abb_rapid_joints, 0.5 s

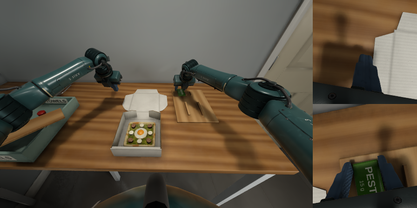R joints 85 13 -90 41 -108 58 30, 736 -152 937, 52 2 -86, 5 -100 0, 43. L joints 80 33 -69 70 -114 80 27, 654 221 987, 40 -5 -92, -13 -99 0, 0. Torso joints 392. Base. Head 0 40. Camera 115 0 1330, 77 0 -64, 0 -100 0
T_ROB_R: MoveAbsJ [84.7,13.2,-89.5,41.2,-108.0,57.9,30.2], vmax, fine, tool0;
T_ROB_R: g_MoveTo 43.5;
T_ROB_L: MoveAbsJ [79.6,33.1,-69.5,70.5,-114.0,79.8,26.9], vmax, fine, tool0;
T_ROB_L: g_MoveTo 0.0;
Set_torso [392.0];
Set_base [0.0,0.0,0.0];
Set_head [-0.1,40.1];

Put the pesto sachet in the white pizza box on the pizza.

T_ROB_R: MoveAbsJ [89.4,14.0,-88.1,42.9,-106.5,63.1,29.7], vmax, fine, tool0;
T_ROB_R: g_MoveTo 42.2;
T_ROB_L: g_MoveTo 0.5;
Set_base [-0.1,-0.1,0.0];
